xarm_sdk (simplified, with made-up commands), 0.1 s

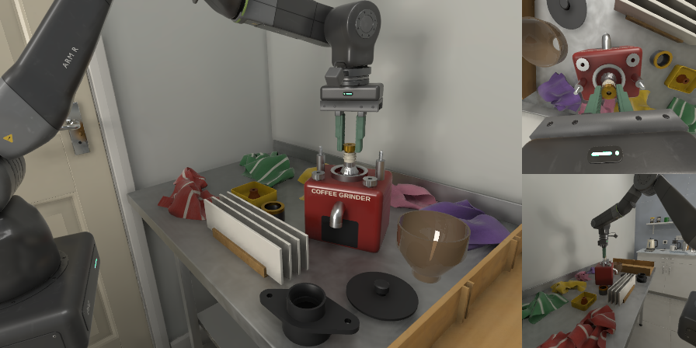R 696 -23 206, 0 0 -100, -64 77 0, 26. Base. Camera 306 -564 396, 31 88 -35, 93 -36 -7
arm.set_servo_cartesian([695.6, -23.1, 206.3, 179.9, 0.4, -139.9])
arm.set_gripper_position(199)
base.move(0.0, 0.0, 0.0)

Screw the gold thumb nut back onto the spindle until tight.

arm.set_servo_cartesian([695.1, -22.6, 206.7, 179.9, 0.3, -140.9])
arm.set_gripper_position(315)
base.move(0.1, 0.0, 0.0)
